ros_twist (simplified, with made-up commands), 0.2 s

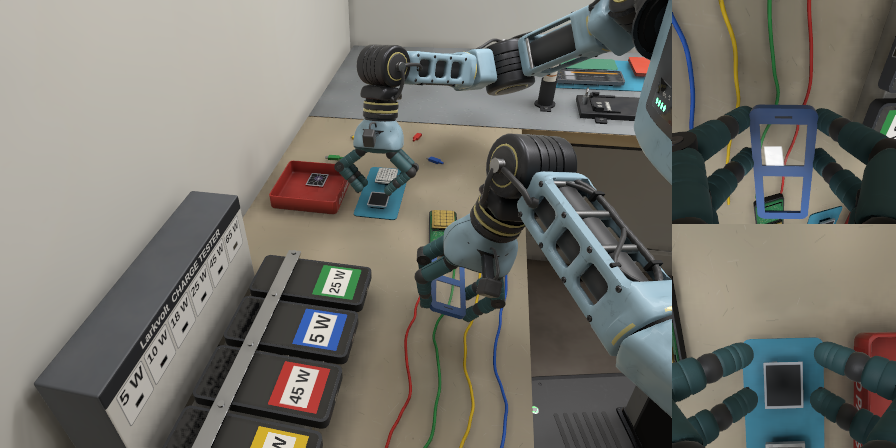R 498 -183 40, 10 32 -94, 96 -27 0, 37, tips 19 -26 111, 19 27 111, -19 26 110, -19 -27 111. L 421 103 69, 30 -11 -95, 94 -14 31, 40, tips 18 28 130, 19 -29 131, -19 -29 131, -19 28 131. Base. Camera 541 599 577, 3 -79 -61, -100 1 -6

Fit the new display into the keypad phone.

right_twist: {linear: {x: -0.010, y: -0.012, z: -0.093}, angular: {x: -0.01, y: 0.05, z: 0.09}}
right_gripper: {position: 0.034}
right_thumb: {thumb_x: 0.000, thumb_y: 0.013, thumb_z: -0.005}
right_index: {index_x: 0.000, index_y: -0.016, index_z: -0.006}
right_middle: {middle_x: 0.000, middle_y: -0.020, middle_z: -0.004}
right_ring: {ring_x: 0.000, ring_y: 0.018, ring_z: -0.008}
left_twist: {linear: {x: 0.000, y: 0.000, z: 0.000}, angular: {x: 0.00, y: 0.00, z: 0.00}}
left_gripper: {position: 0.025}
left_thumb: {thumb_x: 0.000, thumb_y: 0.000, thumb_z: 0.000}
left_index: {index_x: 0.000, index_y: 0.000, index_z: 0.000}
left_middle: {middle_x: 0.000, middle_y: 0.000, middle_z: 0.000}
left_ring: {ring_x: 0.000, ring_y: 0.000, ring_z: 0.000}
cmd_vel: {linear: {x: 0.000, y: 0.000}, angular: {z: 0.00}}
